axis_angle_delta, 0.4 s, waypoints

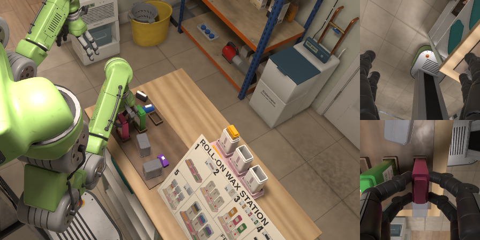R 368 12 122, 0 0 -100, -100 8 0, 18, tips 19 -16 146, 18 18 146, -18 17 146, -18 -17 146. L 392 348 195, 0 0 -100, 42 -91 0, 126, tips 18 74 147, 18 -74 147, -18 -74 147, -18 74 147. Base. Camera 14 -590 1133, 42 38 -82, 77 -63 10

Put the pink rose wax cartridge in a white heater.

right position: -0.5 -0.4 4.0; rotation: 0.61 -0.77 0.18 2.8; gripper: 0.3; thumb: -0.1 3.3 -2.0; index: 0.0 -4.4 -2.9; middle: 0.0 -4.5 -3.0; ring: 0.0 4.3 -2.8
left position: 0.0 0.0 0.0
base: 0.0 0.0 0.0
